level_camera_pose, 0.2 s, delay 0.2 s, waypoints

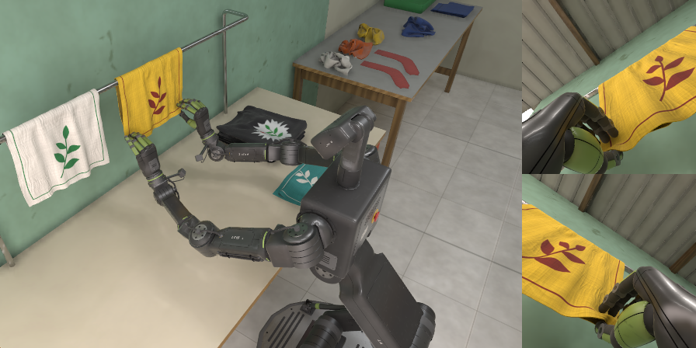R -278 855 1431, -84 -34 43, 30 -94 -15, 12, tips 15 30 125, 21 56 126, 4 58 125, -13 56 122, -28 63 109. L -408 863 1230, -73 -34 59, -27 94 22, 14, tips 15 -30 125, 21 -58 126, 4 -59 125, -12 -57 122, -28 -90 109. Base. Camera 1968, 2 63 77, 100 -3 0
R431714608416466543530406485012t500500500i500500500m500500500r500500500l500500500 L398716558427466559473594522014t500500500i500500500m500500500r500500500l500500500 B500500500

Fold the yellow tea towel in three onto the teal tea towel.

R431714608415467541530406486000t500509500i500492499m500492500r500493500l501490500 L398716558426466558473594521000t500492500i500509500m500508500r500510499 B501500500
